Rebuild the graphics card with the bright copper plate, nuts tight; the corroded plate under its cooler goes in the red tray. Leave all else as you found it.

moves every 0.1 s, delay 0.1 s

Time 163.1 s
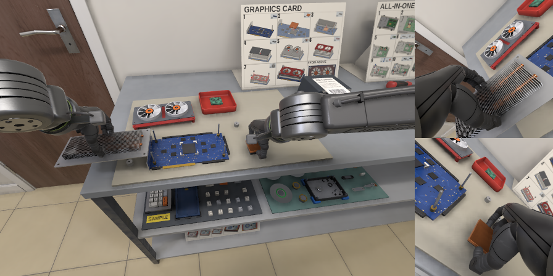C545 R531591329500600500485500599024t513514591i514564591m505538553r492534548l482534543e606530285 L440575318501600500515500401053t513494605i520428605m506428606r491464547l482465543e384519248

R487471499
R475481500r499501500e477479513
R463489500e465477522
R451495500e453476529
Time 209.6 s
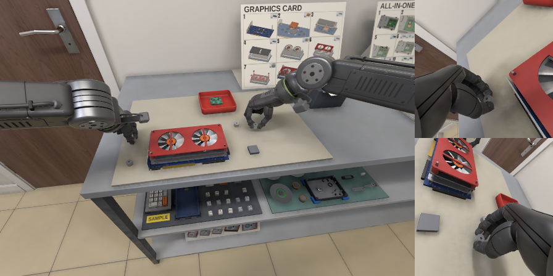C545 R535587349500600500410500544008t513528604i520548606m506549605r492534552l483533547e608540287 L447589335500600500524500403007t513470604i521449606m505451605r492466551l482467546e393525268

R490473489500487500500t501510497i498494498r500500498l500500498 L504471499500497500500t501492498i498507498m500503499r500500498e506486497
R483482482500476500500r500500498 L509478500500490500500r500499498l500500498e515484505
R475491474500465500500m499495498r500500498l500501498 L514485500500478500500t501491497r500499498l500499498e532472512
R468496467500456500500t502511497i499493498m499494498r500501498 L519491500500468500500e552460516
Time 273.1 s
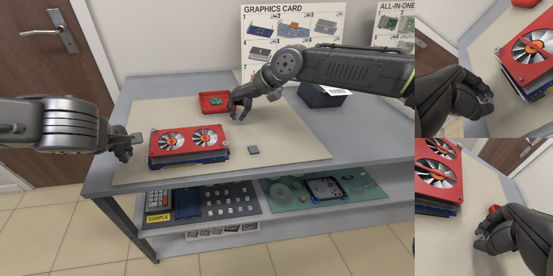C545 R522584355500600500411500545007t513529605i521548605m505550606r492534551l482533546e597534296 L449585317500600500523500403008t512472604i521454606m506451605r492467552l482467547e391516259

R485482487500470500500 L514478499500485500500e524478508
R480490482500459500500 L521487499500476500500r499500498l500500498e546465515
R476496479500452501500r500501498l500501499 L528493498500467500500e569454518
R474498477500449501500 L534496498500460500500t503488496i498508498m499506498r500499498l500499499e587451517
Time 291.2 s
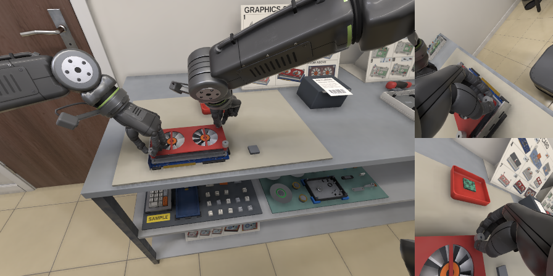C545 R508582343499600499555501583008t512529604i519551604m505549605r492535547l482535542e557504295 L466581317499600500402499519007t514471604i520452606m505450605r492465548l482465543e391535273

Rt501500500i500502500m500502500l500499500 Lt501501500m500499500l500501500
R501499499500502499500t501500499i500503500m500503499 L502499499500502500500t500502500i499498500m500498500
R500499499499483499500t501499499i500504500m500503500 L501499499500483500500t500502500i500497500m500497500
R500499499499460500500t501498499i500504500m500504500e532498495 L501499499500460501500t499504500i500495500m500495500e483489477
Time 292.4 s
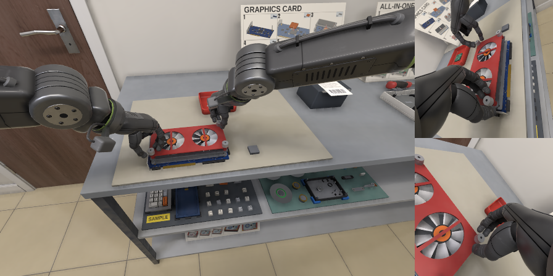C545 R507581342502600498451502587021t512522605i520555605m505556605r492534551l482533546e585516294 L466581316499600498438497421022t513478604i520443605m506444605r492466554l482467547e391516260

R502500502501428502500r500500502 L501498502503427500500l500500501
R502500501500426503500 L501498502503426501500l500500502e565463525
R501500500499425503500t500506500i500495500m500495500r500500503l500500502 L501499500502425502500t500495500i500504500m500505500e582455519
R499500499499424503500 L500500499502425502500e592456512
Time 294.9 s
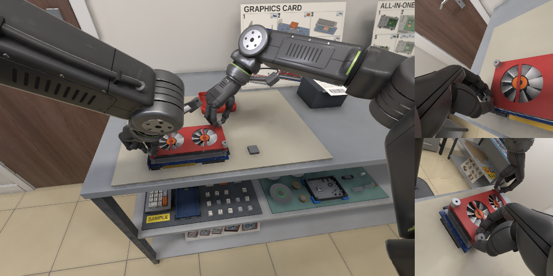C545 R507581343500600500412500453008t512530605i520550605m505551606r492535547l482535543e581538306 L466581316500600500577500436008t513470605i520450605m506449605r492465548l482466544e430495268

R499499499500558500500t502512496i500495499m500493497r500501500 L499499498500558500500t499486495r499499499e436522490
R499499499500565500500t502513495i499494498 L499499498500565499500e420538490
R499499499501568501500t502513495i499493498m500492497 L499498499501568499500
R499498498501568502500 L499498499501569499500e426551485
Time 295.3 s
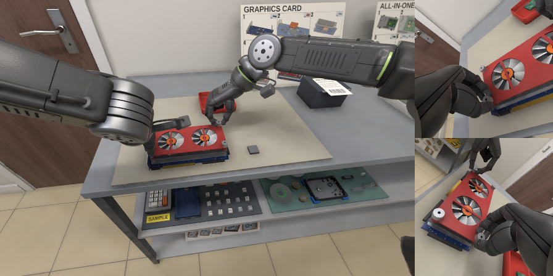C545 R507581343502600500400502510007t513530604i520551605m505550605r492536547l482535543e590532300 L466581317500600498530498405008t512470605i520450605m506449605r491465547l482465543e413500265

R500498498501568502500m500494497e485450481 L499499499502570499500
R500499498501568502500e481470494 L499499500502570499500
R500499499501569502500e475484505 L499498500502570498500
R500498500502570501500 L499498501502569498500t501488496m499508497r500499499
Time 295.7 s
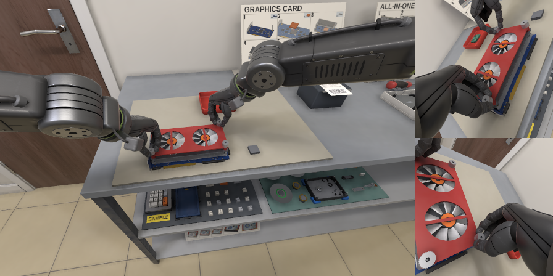C545 R508581343502600498435502576007t513530604i520550605m505550605r492536547l482535543e588517294 L466581316499600498455497411008t511469604i520450605m505448606r491465547l482465543e393515261

R500498500502570501500e449479511 L500498501501569497500
R500498500502570500500e438475508 L500499501501570497500
R500499500502569499500e425468500 L501499501500570497500
R500499500501565499500e424471495 L501499500500566497500
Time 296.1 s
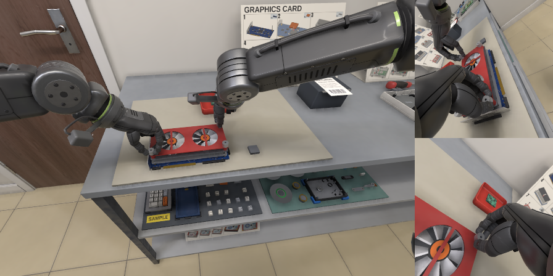C545 R508582343499600498506502600007t513530604i520550605m505550605r492536547l482535543e575511297 L465581317497600499406497467008t512470604i520450605m504449605r491464547l482465543e387529264

R501498500501559499500t500511496i499495498m500496498 L502498499500560497500t499490497i499504499m500505498e523518534
R501498499501542499500t500505499i500499500m500499500 L502499499500542497500t500496499i500502500m500502499
R501498499500524499500t501501500i500501500m500501500 Lt500501500i500499500m500499500
R501499498500510499500t501500500i500503501m500502500 L502499499t500501500i500499500
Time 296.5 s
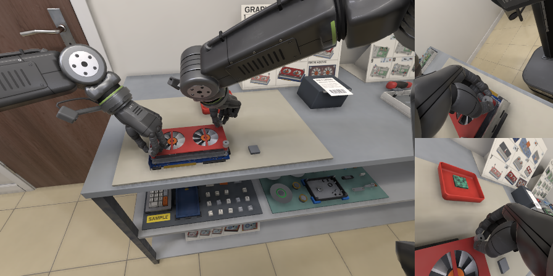C545 R508581343499600500566500575008t512528604i520549605m506549605r492536547l482535543e555504295 L466581317499600500405499532008t512470605i520450605m504449605r491464547l482465543e393536274

R501499498500501500500t501500499i500503500m500502499 L502499499500500500500t500501500i500498500m500498500
R501500499500480500500t501499499i500504500m500503500 L501499499500480501500t500501500i500497500m500497500
R501499499499457500500t501496499i500505500m500505500r500500501l500500501e534498496 L501499499500458501500t500505499i500494500m500495500r500500501l500500501e482488476
R501498499499440500500t501495500r500498503e555506497 L501498499500440500500t500507499i500496500r500501503l500500502
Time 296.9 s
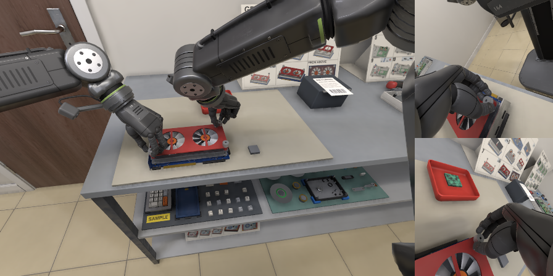C545 R508581343500600500568500573013t512526604i520552605m506552605r492536547l482535543e553504295 L466581317500600500406500534013t513473605i520448605m504447605r491464547l482465543e393536275

R500498497500431500500r500499502l500498505e572523502 L501497499500431499500t500505500m501498500l500501503
R500498497500429501500t500498500r500498505l500499503e577537504 L501497499501429499500t500502500r500502505l501502505
R501498499501430501500r500500503 L502497499501430498500r500500503l500501503
R502498500501431501500t499500500r500500503l500500501 L502497498501432498500r500500503l500500503e517449480
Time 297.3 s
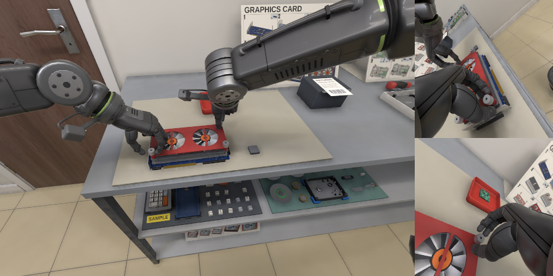C545 R507581343501600498504502600022t513522604i520556605m506556605r492535550l482533547e573509296 L465581317498600499407497465022t513478605i520444605m505443606r491465550l482466546e388527264

R502498500501432501500r500500502l500500501 L502497497501433498500i500499500r500500502l500500501e519464494
R501498500501431502500 L501497498502432499500l501500501
R501499501501431503500r500499502l501499502 L501498500502431499500r500500502l501500501
R501499502501429503500 L501498501503429500500
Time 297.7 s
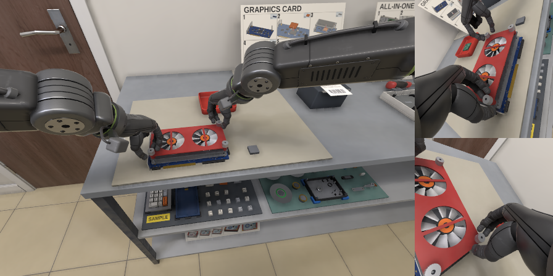C545 R507581342503600498433503575022t512522604i520556605m506556605r492534554l481533548e589520295 L465581316499600497456497410022t513478604i520443605m505443605r491466554l482467549e393514260

R501500502500428503500 L501499501503427501500r500500501l500500501e564466526
R501500500499426503500t500504500i500495500m500496500l500500501 L501499501502426502500t500495500i500504500m500506500r500501501e578461521
R500500499499425503500 L500500500502425502500e590459513
R499499498499435503500t500504500i500494500m500496500 L499499499502436502500i500504500m500506500e578470509
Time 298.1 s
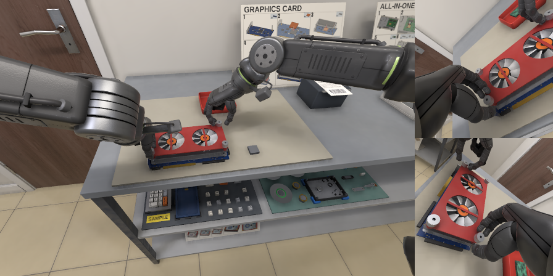C545 R508581343503600500400503505021t512522604i520556605m506555605r492534555l482532550e590535301 L466581316501600498534498406021t513477604i520444605m505444606r491466555l482467550e410503267

R498499497499457503500t500504500i500499499 L499499498502457502500t500496500i500504500m500506499
Rm500501500 Lt500496500i500504500m500506499
Rt500504500 Lt500501500i500504500m500501500
Rt500504500i500501500 L500499499500498500500i500505500
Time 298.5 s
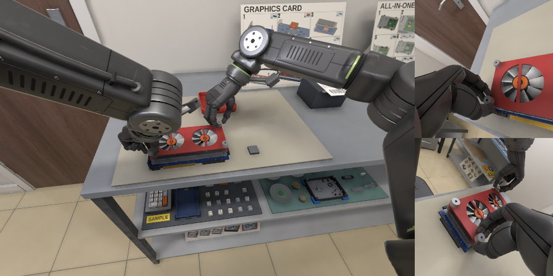C545 R507582343500600500413500451012t512527604i520552605m505552605r492534555l482533550e581541307 L466581316501600500579500439011t513473605i520449605m505451606r491466556l482467550e429496269

R499499499t500501500m500499500 Lt500494498i500501499m500503498
R499499499500508500500t501505498i499498500m500497499l500500499 L500499499500508500500t501489497i499503498m500506497r500500498l500500498
R499499499500522500500t501510496i499496499m500494498r500500498l501500498 L500499499500523500500t501490498l501500498
R500499499500539500500t501513496i499495499m499494498e525490485 L500499499500539500500t501490498i499504499r500500497e469503488
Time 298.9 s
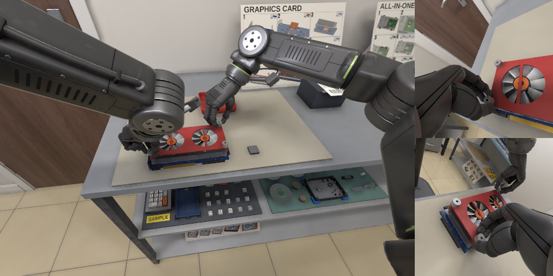C545 R507581343500600500413500451012t512528605i520553605m505553605r492534555l482533550e581541307 L466581316500600500579500439009t512472604i520450605m506451605r492466555l482467550e430496269

R500499499500553500500r500500497l501500498 L500499499500553500500t501490497m499506498l501499498e448514488
R500498499500562500500i499496499l501500498 L500499499500562500500t501489496i499505498r500500498
R499498499500566501500i499495498m500494498r500500498 L500499499500566500500t501488496i499506498m499507497r500500498l500500498e426536486
R499498498500568502500i499494498r500500498l500500498 L500499499501568499500t501488496m500508497r500500498l500500498e425548486
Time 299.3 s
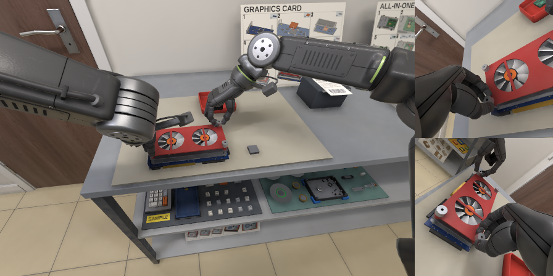C545 R508581343502600500400502500008t512531604i520551605m505551604r492533552l483533547e589536302 L466581317500600499538499408008t513471604i520450605m505451606r492466552l482466547e416499266

R499498498501568502500t501511496r500500498l500500498 L500499499501569499500r500500498e432552485
R499498498501568502500e483457489 L499499498501569499500m500508496r500500498l500500498
R500498499501569502500t501512496r500500498l500501498 L499499499502569499500r500500498
R500498499502569502500 L500499499502568499500
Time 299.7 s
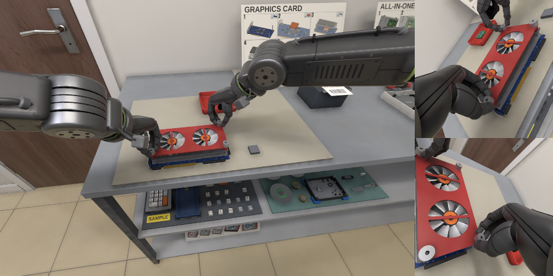C545 R508581343502600499428502569008t512530604i520550604m505550605r492533550l483533545e590522295 L466581316499600498463498407008t513471604i520450605m505451606r492466550l482466545e395513261

R500498500502570501500 L500499500501568498500
R500498500502570500500t502511496r499501499l500501499e441474509 L500499500501569498500t500488496r500499499l500499499
R500499500501570499500e430470504 L500499499500570498500
R501499500501568499500e420465494 L501499499500568498500
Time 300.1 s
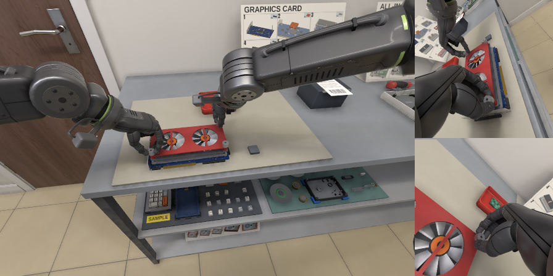C545 R507582343499600499496501600007t512530604i520551605m505550605r492533549l482534544e577512296 L465581317498600499409498458008t514471604i520450605m505451605r492466549l482466544e387528263

R501498500501564499500e423471491 L502499498499564498500e523519536
R501498500501552498500t501507498i499497499m500498499 L502499498499552498500t499494498i499504499m500505498
R501498499501533499500t500501500i500501500m500501500 L502499498499533499500t500499500i500501500m500501500
Rt500501500i500502500m500502500 Lt500501500i500499500m500499500
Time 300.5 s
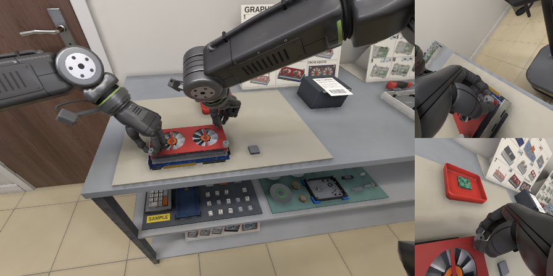C545 R508582343499600500562501578008t512528604i520550604m505549604r491534548l482534543e555503294 L466581317499600500404499526008t513470604i520449605m505451606r492466548l482465543e392536273

R501499499500505499500t501500499i500503500m500502500 Lt500502500i500498500m500498500
R501499499500491499500t501499499i500503500m500503500 L501499498500491500500t500502500i500497500m500497500
R501499499500468500500t501499499i500503500m500503500e524498496 L500499498500469500500t500502500i500497500m500497500e486491481
R501499499500448500500t500498499i500503500m500503500 L500499499500448501500t500504500i500496500m500494500r500500502l500501502
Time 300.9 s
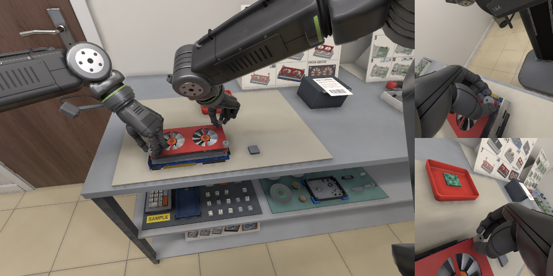C545 R508581343500600500570500571013t512526604i520552604m505552604r491534548l482534543e551503294 L466581317500600500407500538013t513473605i520447605m505449606r492466548l482465543e394536275

R500499497499434500500t500498500i500501500e570520504 L501498498500435500500r500501503l500501503e480473463
R501498497500430500500 L502497498500430499500
R501498499500429501500t500498501i500500501m500501501r500500502l500499502 L502497499501430498500m501499500r500500505l501501504
R502498500501431501500i500501501m500502501r500500503l500499504 L502497499501431498500t500501500r500500504
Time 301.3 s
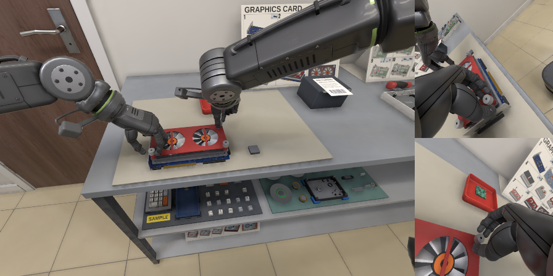C545 R507581343501600499514501599018t512524604i520555604m505554604r491534548l482534543e569506295 L465581317498600499403498475021t513477605i520443605m505443606r492466551l482466546e388529265

R501498499501431502500 L502497498501433499500l501501503e519455487
R501498499501432502500i500501500r500500505e546546503 L501497498501433499500r500500502e523467501
R501498501501430502500i500501500l500500501 L501498499502430499500l500500501
R501499502501429502500l500500501 L501498501503428500500
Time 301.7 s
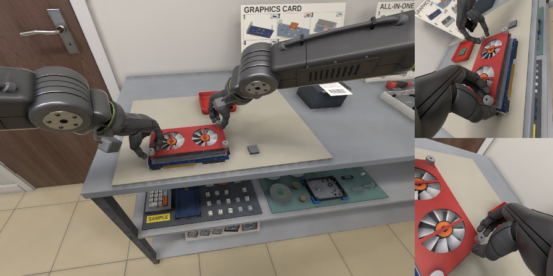C545 R507581342502600498441502581021t512522605i520556605m505556605r492534552l482533547e587517295 L465581316499600497447497415022t513478605i520443605m506443606r492466555l483468549e392515260

R502500502500427503500r500500502l500500501 L501499502503426501500e559466526
R501500500500426503500t500504500i500497500m500497500l501500503 L501499501503426501500t500497500i500503500m500504500e572463524
R500500499499425503500t500506500i500495500m500495500 L500499500502425502500t500495500i500505500m500506500e588457515
R499499498499428503500i500495500 L499499499502429502500i500506500m500506500e588463510
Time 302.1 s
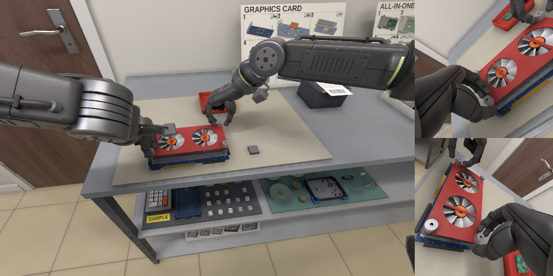C545 R508581343503600500401503515020t512523605i520556605m505556605r492534555l482533549e591534300 L466581316501600498525498403021t513477605i520444605m506444606r492466555l482467550e408505266

R498499498498447503500t500505500i500499500m500495500 L499498499502448502500t499495500i500506500m500506499
Rt500505500m501500500 Lt499495500i500506500m500506499
Rt500505500m500501500 Lt500500499i500506500m500506500
Rt500503499i500498499m500498499 L500499498500496501500t501498499i500502499m500501499
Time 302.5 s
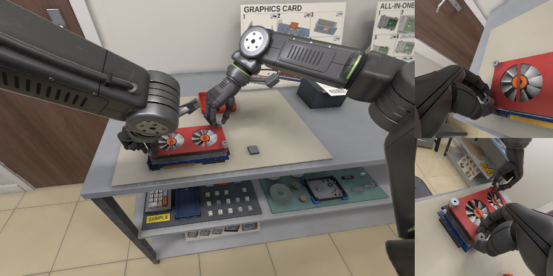C545 R507582343500600500412500453011t513529605i520553606m505551606r492534556l482533550e581541307 L465581316501600500577499437010t512473605i520450606m506450606r492466555l482467550e429496268

Rt501507497i499495499m500494498r500500498l500500499 Lt501492498i499503499m499503498r500500499
Rt501511496i499494499m500493498l500500498 Lt502486496i498505497m499505496r500500498l500500498
Rt501507498i500497500m500496499r500500497 Li498506498m499507497
Rt501508497i500498499l500500498 Lt501490497m500505498r500500497l501500498
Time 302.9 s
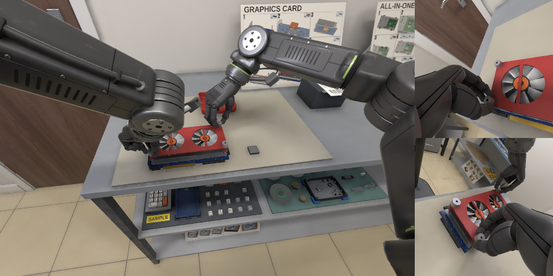C545 R507582343500600500413500450009t513529605i520551605m505551605r492534554l482533549e580541307 L466581316500600500580500439009t512472604i520451606m505451605r492466555l482467549e430495269

R500499498501508500500t501510497i500497499m500495498r500500498l501500498 L499499499500508500500l501499498
R500499498501523500500r500500498 L499499499500523500500r500500498
R500499499501540500500r500500498l501500498 L499499499500540500500r500500498l500500498e467503488
R500499499500554500500i499497499r500500498l500500498 L500499498500554500500e445515488
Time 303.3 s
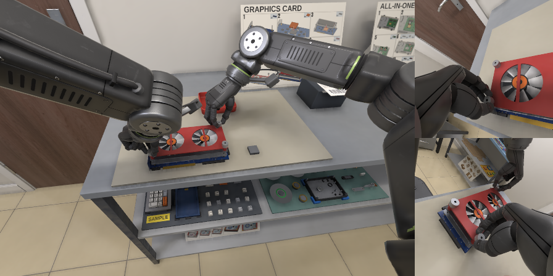C545 R507582343500600500409500458008t512530604i520550605m506551606r492534552l483533547e582541306 L466581316500600500574500433008t512472604i520451606m505451605r492466552l483467547e428496268

R500499499500563501500t502511496i499496498m499494497r500500498 L500499498500563500500t501489497m500505498r500500498l500500498
R499498499500567501500t502512496i499495498m499493497r500500498l500500498e521465475 L500499499500567499500t501488496i499507497m500506497r500500498e422541487
R499498498501568502500t501513495i499494498r500501498 L500499499501569499500t501487496i499508497m499507497r500500498l500499498
R499498498501568502500l500501498 L500499499501569499500r500499498e434551485
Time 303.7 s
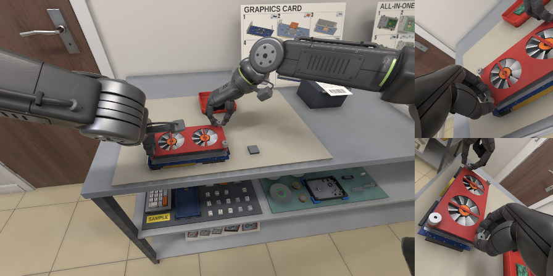C545 R508582343502600500402502521007t513530604i520551605m505550605r492533550l482533545e592534300 L466581317500600498519498402008t513471604i520451606m506451606r492466550l482467545e410502264

R499498498501568502500m500495498 L499499499501569499500e445552488
R500498499501569502500 L499499499501569499500m500508496l500499499
R500498500502569501500r500501499l500501499 L499499500502569498500
R500498500502570501500e448469506 L499499500501569497500r499499499
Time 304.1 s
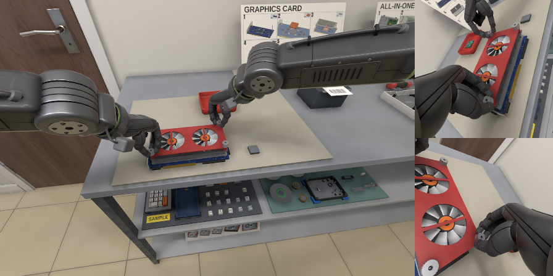C545 R508582342501600498444502583007t512530604i520550605m505550605r492534548l482534543e588519295 L466581316498600498445497417007t512471604i521452605m504450606r492466548l482466543e391517260

R500498500502570500500 L500499500501569497500
R500498500502570499500e430471503 L500499500500569497500
R501499500501567499500e423470496 L501499499500567497500
R501498500501563499500 L501499499499563498500e523517535
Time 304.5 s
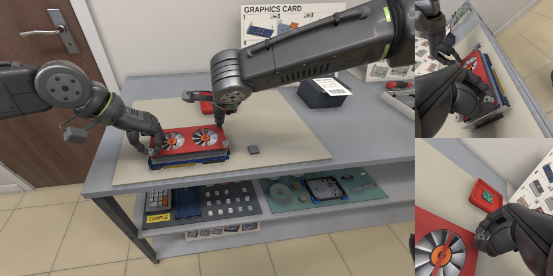C545 R507582343499600499518502598007t513530604i521550605m505550605r492535547l482535542e571509297 L465581317498600500402498478007t513470604i521451606m505450605r491465547l482465543e387532266

R501498500501550499500t501507498i499498499m500498499 L501499498499550498500t500494498i499504498m500504498
R501498499501531499500t500501500i500501500m500501500 L502499498499531499500t500501500i500501500m500501500
Rt501500500i500502500m500502500 L502499498i500499500m500499500
R501499498500505499500t501500499i501503500m500502500 Lt500502500i500498500m500498500
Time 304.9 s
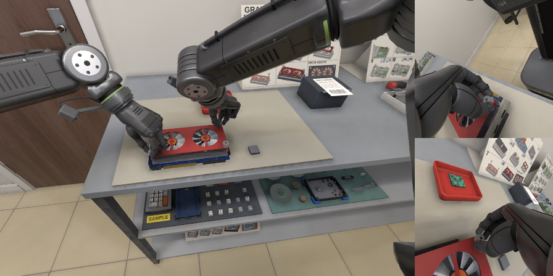C545 R507582343499600500569500572009t512528605i520549604m505550605r492535547l482535542e553504295 L466581317500600500407500536008t512471604i521451605m505450606r491465547l482465543e394537275

R501499499499489499500t501500499i500503500m500503500e506499498 L501499498500489500500t500501500i500497500m500497500
R501499499499466500500t500499499i500503500m500503500 L501499499500466501500t501502500i500496500m500497500e485490480
R501499499500446500500t500495500i500504501m500505500r500499503l500499503 L500498499500445501500t501505500i500493500m500495500r500500502l500500502
R501498498500433500500t500495500e569519501 L501497499500433500500i499495500r500501503l500501503e480473462
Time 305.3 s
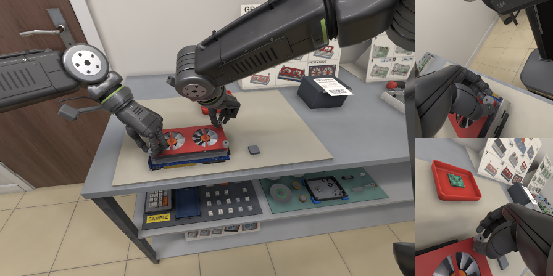C545 R508581343500600500563500578014t512526604i520553605m505553605r492535547l482535542e555503295 L466581316499600500404500528013t512473605i521448606m505447606r491465547l482465543e393536273

R501498497500429500500r500498504l500498505e578534504 L501497499501429499500t500503500r500501506l500502505
R501498498500429501500t500499500i499501500r500499505l500500503 L502497499501430498500
R502498499501430501500l500500503 L502497498501432498500l500500503
R501498500501431502500 L502497497501433498500r500500502l501500501e517460489
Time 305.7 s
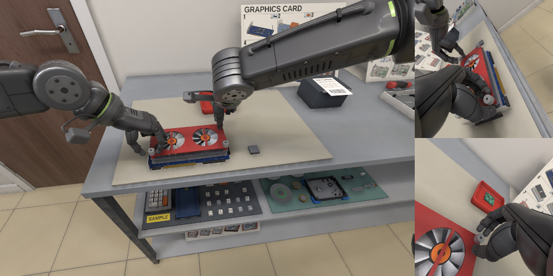C545 R507581343501600498492502600022t512521604i520556605m505557605r492533552l482533547e576510295 L465581317498600499411497454022t513478605i520443606m505443606r491466552l482467547e388525262

R501498500501431502500r500501502l501499502e542545502 L501497498502432499500r500500502l501500501e521472504
R501498501501430502500 L501498500502430499500l500500501
R501499502501428502500 L501498502503427500500l500500501
R501499502501427503500 L501499502503426501500r500500501l500500501e561464526
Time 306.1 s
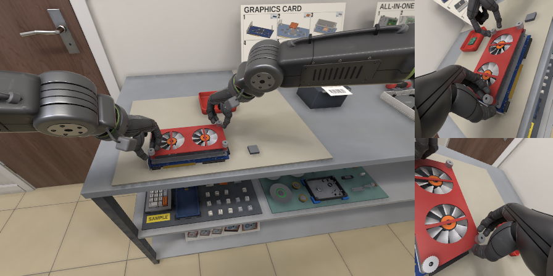C545 R507581342503600498425503566022t512522604i520556605m505557605r492534555l482533549e591524296 L465581316500600497467497406022t513478605i520443606m505443606r491466555l482467549e394514261

R501500501500426503500t500503500i500497500m500497500 L501499500503425501500t500496500i500504500m501504500e577456522
R500500499499425503500t500504500i500495500m500496500 L501499499502425502500t500495500i500506500m501506500e593451512
R499499498498429503500t500504500m500496500e460523527 L500498499502430502500t500495500i500506500e589461507
R498499498498450503500t500504500m500496500 L499498500502450502500t500495500i500506500m500506500
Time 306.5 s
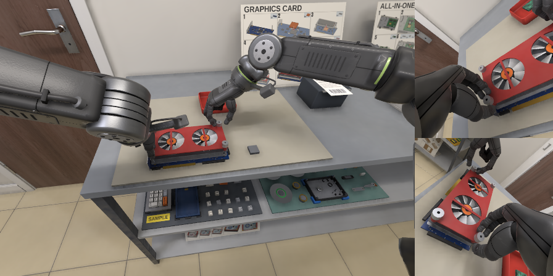C545 R508581343503600501400503491018t512524604i520554605m505555605r492534556l482533550e588537303 L466582316502600498547497412017t513475605i520446606m506446606r491466555l482467550e415501268

Rt500504500i500501500m500501500e479502510 Lt499495500i500506500m500506500
Ri500501500m500501500 Lt499500500i499507500m500501500
Rt500504500 Lt500496499i499503499m499503499
Rt501500500i500499500 L500499498500500501500t502490497i499504498m499505497r500500499l500500499
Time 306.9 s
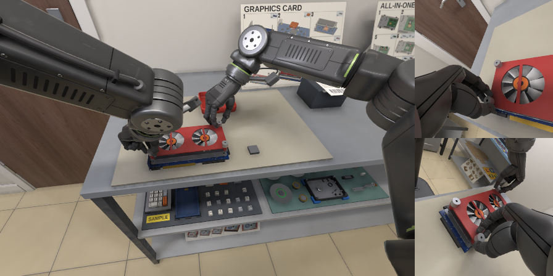C545 R507581343500600500413500450013t513528604i520553606m505553605r492534556l482533550e580540307 L466581317501600500580499440010t512473605i521451606m506450607r491466555l482467550e430495269

R500499498500504500500t501505498i500496499m500497499r500500499 L500500498500504501500t502488496i499505497m499506497r500500497l501500498
R500499498500518500500t501510496i499494498m500495498r500500497l500500498 L500499498500518500500
R500499498500534500500t501513496i499493498m500494498 L500499499500534500500t501489497i498507498m500506498l501500498
R499499499501549500500 L499499499500549499500r500500498l501500498
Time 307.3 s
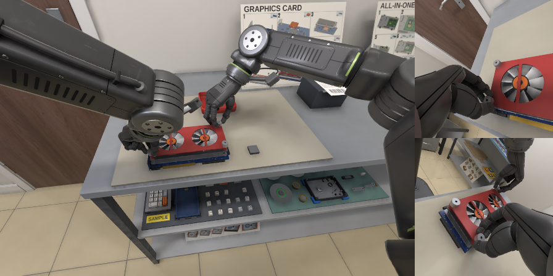C545 R507581343500600500411500454009t513529604i520551605m505552605r492534555l482533549e581539306 L466581316500600500576500435008t513471604i521452606m505451606r492466553l482467548e429495268

R499498499501559500500m500495498r499500498l501500498 L499499499500560499500t501488497i498507498r500500498e433525490
R499498499501565501500r499500498 L500499498500566499500t501486495i498508497m500507497r500500498l500500498
R499498499500568502500m500495498r500500498l501500498e512458476 L500499498501568499500t501485495r500500498l500500498e426543485
R499498498500568502500i499494498r500500498l500500498 L500499499501568499500m500508496r500500498e433548484
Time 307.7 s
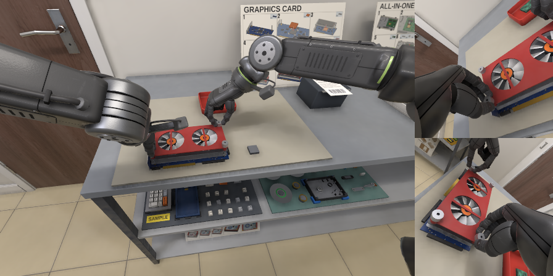C545 R508582343502600500401502513008t513531604i520551605m505551604r492534552l483533547e591534300 L466581317500600498526498403007t513471605i520452606m505451606r492466551l483467546e411501265

R499498498500568502500e485453485 L499499499501569499500i498509497r500500498l500500498e441553486
R499498499501568502500m500497499r500500498l500500498 L499499499501569499500r500499498l500499499
R500498499502569501500 L499499499502569498500
R500498500502570501500 L500499500502569498500
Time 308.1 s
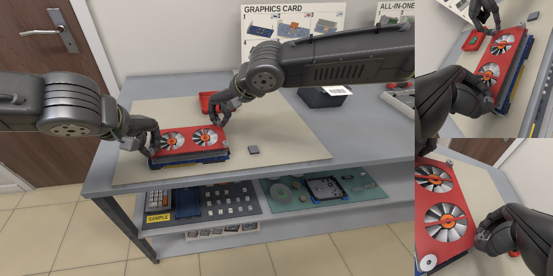C545 R508581343501600498437502578008t512530604i520550605m505551604r492534550l482533545e589519294 L466581316499600498451497413007t513471605i520451606m505450606r492466549l482467544e392516260

R500498500502570500500t503511496r500501499l500501499e443472507 L500499500501569498500
R500499501502570500500 L500499500500569498500r500499499l500499499
R500499500501569499500e427473502 L500499499499569497500e512533534
R501499500501565498500e424475496 L501499499499565497500e520522535
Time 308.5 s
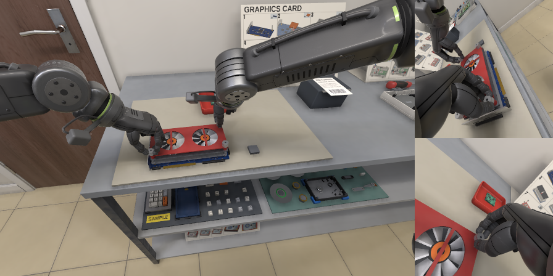C545 R507581343499600499510501600008t513530604i520551605m505551604r492534548l482534543e573509296 L465581317497600500404497471007t513470605i520451606m506450606r492465548l482466544e387530265

R501499500501557498500t501509497i499497499m500498499r500501499l500501500 L501499498499556497500t500491497i499507497m499507497
R501498499501539498500t500503499i500499500m499500500r500500499l500501500 L501499498499538498500t500497499i500502499m500502499
Rt500501500i500501500m500501500r500499500l500499500 Lt500501500i500499500m500499500
Rt501500500i500503500m500502500r500499501l500499500 Lt501501500i499498500
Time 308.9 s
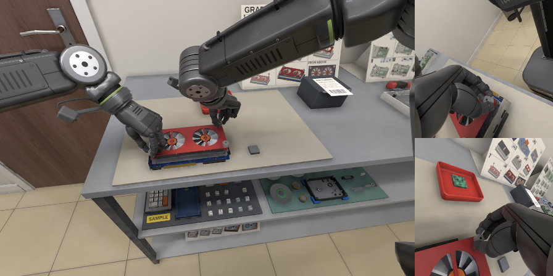C545 R508581343499600500567500574009t512528604i520550605m505550604r492535548l482535543e554503295 L466581317500600501406500533008t512471605i521451606m505450606r492465547l482465543e393537275

R500499498499497500500t501500499i500504500m501503500e498499499 L502499498499497500500t501502500i499498500m500498500e501496499
R500500499499476500500t501500499i500504500m500504500e516497496 L501499499500476501500t500502500i500497500m500497500e490491486
R500499499500454500500t501498499i500504500m500504500 L501499499500454501500t500506500i500493500m500494500r500500501l500500501
R501499498500437500500t501497500i500502500m500502500e562512500 L501498498500437500500m500495499r500501504l500500503e478478464
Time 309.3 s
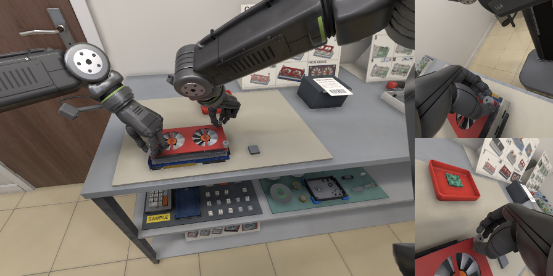C545 R508581343500600500566500575014t513526604i520553605m506553604r492534548l482534543e553503294 L466581317500600500405500532013t513473605i520448606m505447606r492465547l482465543e393536274

R501498497500430500500e577530506 L501497498500430499500t500504500m500497499r500501503l500501503
R501498498500429500500t500498500r500500501l500500501 L502496499501429498500i500499499r500501505l501502504
R502498499501430501500i500501500m500501501r500500503l501499504 L502496499501431498500r500501504l500501503
R502498500501431501500t499499500m500502501 L502497498501433498500r500501504e517454484
